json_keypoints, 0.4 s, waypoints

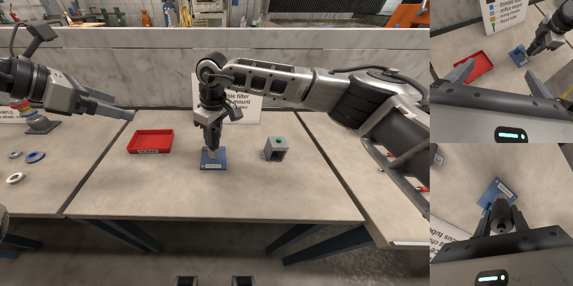R 465 5 135, 0 0 -100, -80 60 0, 41. L 439 241 268, 53 -52 -67, -69 -72 0, 110. Base. Head 0 45. Camera 122 0 454, 71 0 -71, 0 -100 0
{"right": {"points": [465.5, 4.3, 255.4, 489.7, -13.8, 135.3, 440.9, 23.0, 135.4]}, "left": {"points": [375.1, 303.0, 348.6, 394.2, 194.2, 268.3, 484.2, 288.0, 268.0]}, "base": [0.0, 0.0, 0.000], "head": [-0.002, 0.783]}

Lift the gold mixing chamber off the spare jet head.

{"right": {"points": [465.6, 4.2, 268.5, 485.8, -10.7, 148.5, 445.1, 19.9, 148.6]}, "left": {"points": [374.8, 303.2, 348.6, 394.0, 194.4, 268.4, 484.0, 288.2, 268.1]}}
